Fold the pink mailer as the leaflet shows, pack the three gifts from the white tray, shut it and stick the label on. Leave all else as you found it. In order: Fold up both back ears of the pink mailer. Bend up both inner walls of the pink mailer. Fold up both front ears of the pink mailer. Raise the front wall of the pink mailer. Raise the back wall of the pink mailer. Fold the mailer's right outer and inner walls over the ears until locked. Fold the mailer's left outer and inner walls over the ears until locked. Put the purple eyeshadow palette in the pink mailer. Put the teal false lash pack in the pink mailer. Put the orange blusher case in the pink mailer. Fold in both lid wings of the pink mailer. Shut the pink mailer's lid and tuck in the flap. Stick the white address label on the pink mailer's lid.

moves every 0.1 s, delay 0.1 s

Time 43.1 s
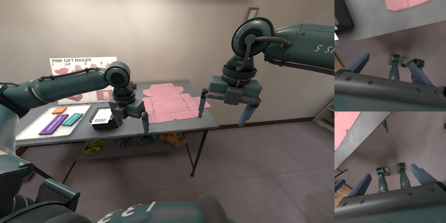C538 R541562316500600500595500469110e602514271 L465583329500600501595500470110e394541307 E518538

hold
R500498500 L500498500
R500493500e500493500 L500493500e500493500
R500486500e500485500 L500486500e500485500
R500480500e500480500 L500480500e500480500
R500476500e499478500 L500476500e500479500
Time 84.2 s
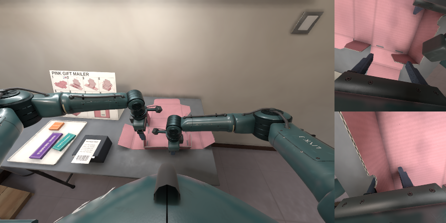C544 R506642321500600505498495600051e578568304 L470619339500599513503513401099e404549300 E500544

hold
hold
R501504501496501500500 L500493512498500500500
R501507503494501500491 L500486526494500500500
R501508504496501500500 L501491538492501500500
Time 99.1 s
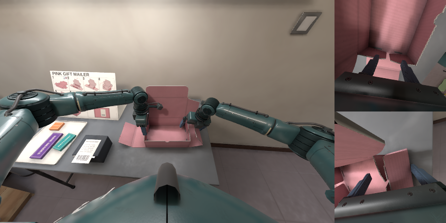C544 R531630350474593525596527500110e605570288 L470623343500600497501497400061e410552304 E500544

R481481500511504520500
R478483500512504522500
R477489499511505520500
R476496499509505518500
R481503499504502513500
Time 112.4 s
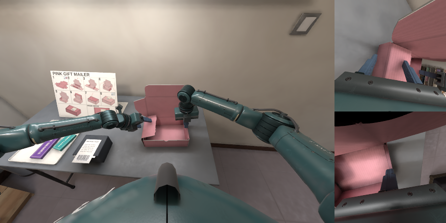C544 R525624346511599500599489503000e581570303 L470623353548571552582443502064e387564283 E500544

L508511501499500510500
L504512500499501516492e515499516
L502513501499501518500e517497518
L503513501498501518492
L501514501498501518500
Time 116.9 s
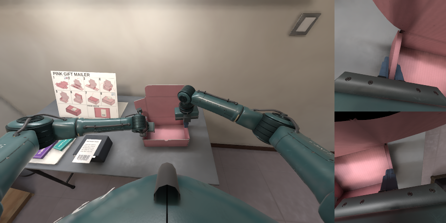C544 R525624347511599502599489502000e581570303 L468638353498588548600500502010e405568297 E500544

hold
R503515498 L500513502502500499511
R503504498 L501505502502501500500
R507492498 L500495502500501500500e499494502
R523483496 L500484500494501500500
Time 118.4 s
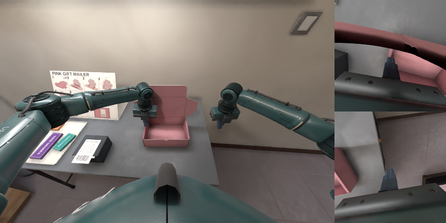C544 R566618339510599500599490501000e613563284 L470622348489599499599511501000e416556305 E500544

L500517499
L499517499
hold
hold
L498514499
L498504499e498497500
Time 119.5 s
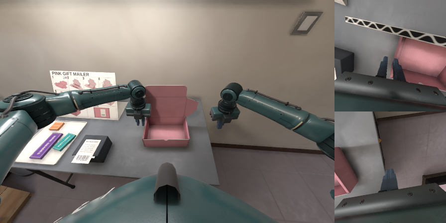C544 R566617339510599500599490501000e613563284 L458615345493600500600507501024e401552298 E500544

L459502493500500495540
L470502494500500497533
L485501497
L495500499
L500500500499500500500
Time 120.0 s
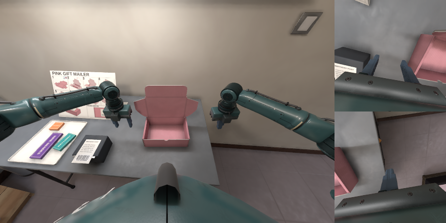C544 R566617339510599500599490501000e613563284 L442616342500600500600500501069e390552289 E500544

hold
hold
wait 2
R500500499
L500501499
hold
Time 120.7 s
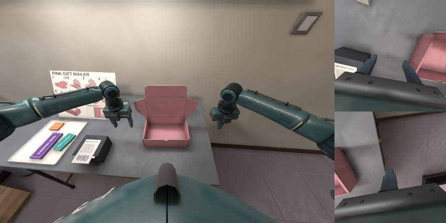C544 R566618339511599500599489501000e613563284 L442616342500600499600500501071e390552289 E500544

hold
hold
B500502499
B501507498
R500499500 B502514495
B503521493
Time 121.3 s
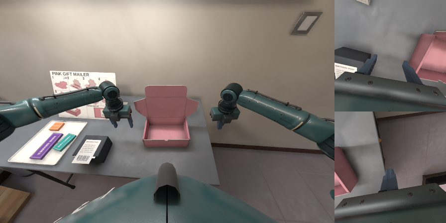C544 R566618339510599500599490501000e611563284 L442616342500600499600500501071e389552290 E500544

B504526491
B505530490
B505532489
B505532489
B504530490
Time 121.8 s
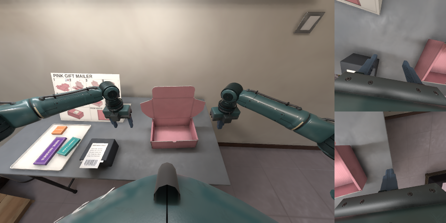C544 R566617339510599500599490501000e611563283 L442616342500600499600500501071e389552290 E500544

B504527491
B503522493
B502516495
B501509497
hold
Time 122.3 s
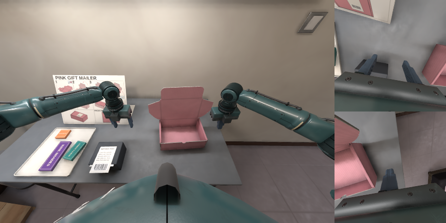C544 R566617339511599500599489501000e613563284 L442616342500600499600500501071e390552290 E500544

hold
B500500500 E501500
E513500
E535500
E553500
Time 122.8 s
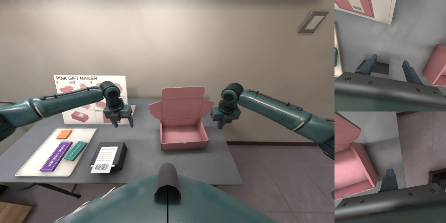C544 R570617337511599500599489498000e614563280 L446616343500600499600500499071e392552293 E502544

E554500
hold
hold
hold
hold
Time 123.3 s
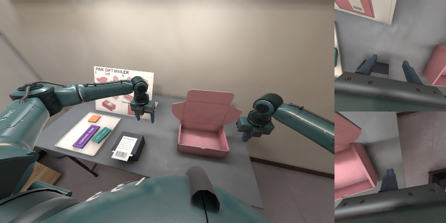C544 R591617320510599498597489478000e622563255 L471616352500600499598500478071e408552314 E514544

hold
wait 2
L484500499
L466499499
L450499498
L440499498
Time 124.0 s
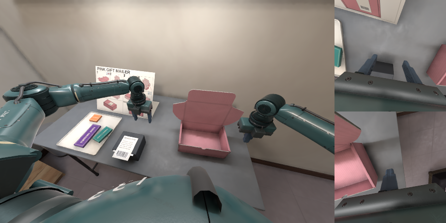C544 R591617320510599498597490478000e623563255 L461616352500600499597500477071e398551308 E514544

L435499498
L434499498
L433499498
L434498498
L433498498
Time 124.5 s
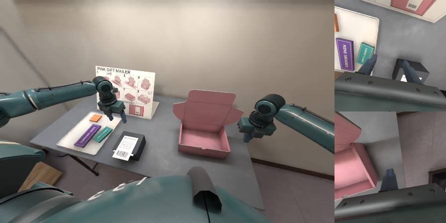C544 R591617320510599498597490478000e623563255 L425615350500600499597500477071e381547289 E514544

L434499497
L436499497
L439500498501500501500
L453507499
L469515499
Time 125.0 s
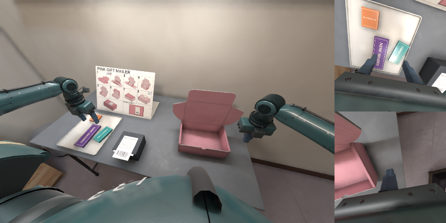C544 R591617320510599498597490478000e623563255 L390615349500600500597500477071e374544277 E514544

L484517499
L494515500500500500500
L499509500
hold
hold
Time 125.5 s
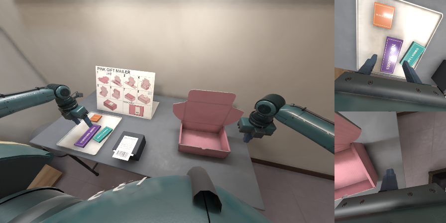C544 R591617320510599498597489478000e623563255 L384622349500600500597500477071e374545278 E514544

hold
L499499490500500500508
L497499479
L496500476
L497500478500501500500
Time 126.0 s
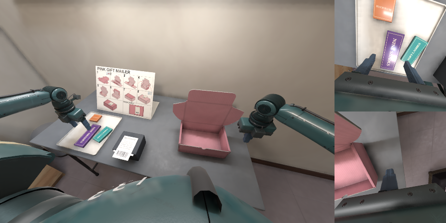C544 R591617320510599498597490478000e623563255 L383622342500600500597500477079e372543272 E514544

L498500483
L498500487
L499500493
hold
hold
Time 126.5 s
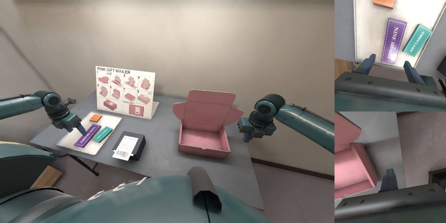C544 R591617320510599498597490478000e623563255 L382622336500600500597500476079e371540267 E514544

L499515499
L499529498
L500534498
L500530499500499500500
L500523499
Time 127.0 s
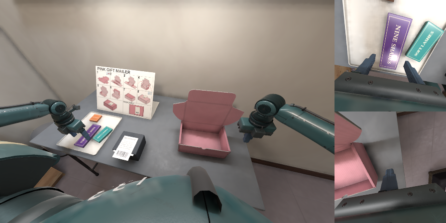C544 R591617320510599498597490478000e623563255 L382635335500600500597500477079e372543271 E514544

L500516500500500500500
L501508500
hold
hold
L499500500500500500467
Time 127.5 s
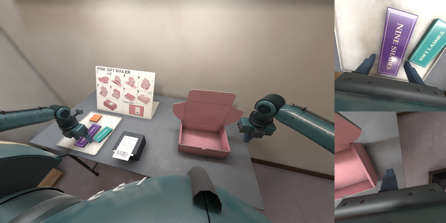C544 R591617320510599498597490478000e623563255 L382639335500600500597500477079e372545273 E514544

hold
L500500500
hold
hold
hold
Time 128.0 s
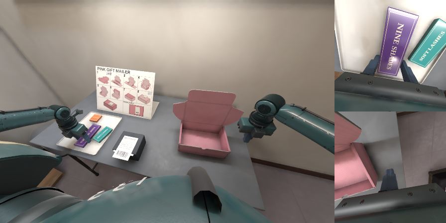C544 R591617320510599498597489478000e623563255 L382639335500600500597500477057e372545273 E514544

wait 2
L501484500
L505468500500501500500
L522462499500506500500
L540465498500512500500
L552471497500516500500
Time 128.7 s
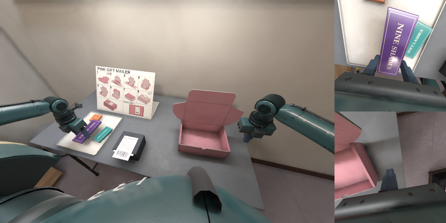C544 R591617320510599498597489478000e623563255 L392625335500600500595500468057e371541269 E514544

L558476496500517499500
L562480495499517499500
L562482496499517499500
L562485495500518500500
L563487494500518500500
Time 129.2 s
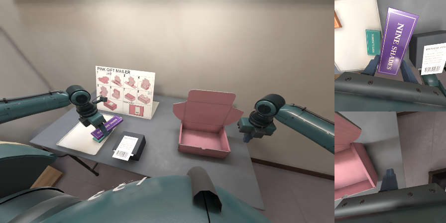C544 R591617320510599498597489478000e623563255 L425614332499600500579500438057e375545279 E514544

L563490495500517499500e522513538
L564493495500517499500e527512541
L564495494500517499500e533513542
L563497493500517500500e539514542
L564499493500517500500e544512541
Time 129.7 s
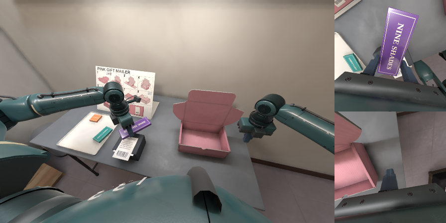C544 R591617320510599498597489478000e623563255 L460610329499600500554500416057e391553301 E514544

L564499493500517499500
L564499494500517499500
L564500495500517499500
L564500496500518499500
L564501498500518499500
